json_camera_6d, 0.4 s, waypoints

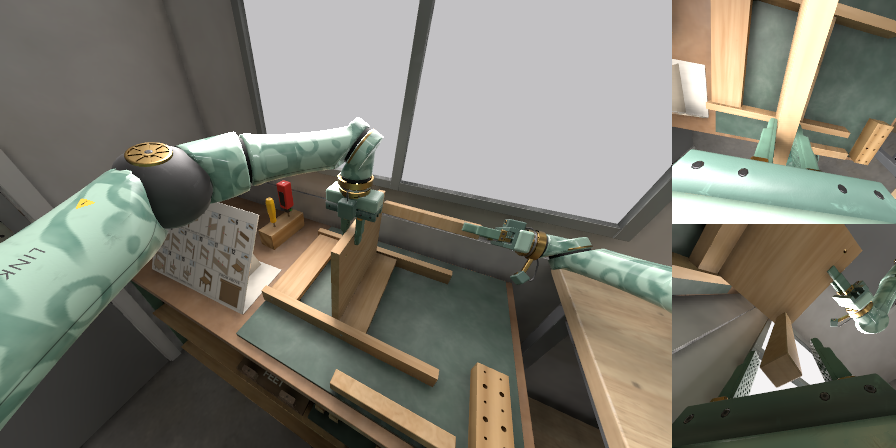R 331 10 572, -89 -27 36, -37 -2 -93, 72. L 37 30 521, -1 81 59, 89 28 -37, 20. Base. Head 3 36. Camera 608, 0 -80 -59
{"right": {"position": [0.331, 0.010, 0.572], "rotation": [-0.260, 0.962, 0.086, -0.373, -0.018, -0.928], "gripper": 0.072}, "left": {"position": [0.037, 0.030, 0.521], "rotation": [0.463, -0.520, 0.718, 0.886, 0.278, -0.371], "gripper": 0.020}, "base": [0.000, 0.000, 0.000], "head": [0.059, 0.635]}

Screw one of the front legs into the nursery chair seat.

{"right": {"position": [0.331, 0.011, 0.572], "rotation": [0.157, 0.584, 0.797, -0.433, 0.765, -0.476], "gripper": 0.072}, "left": {"position": [0.038, 0.030, 0.520], "rotation": [0.467, -0.519, 0.716, 0.884, 0.278, -0.375], "gripper": 0.000}, "base": [0.000, 0.000, 0.000], "head": [0.059, 0.635]}
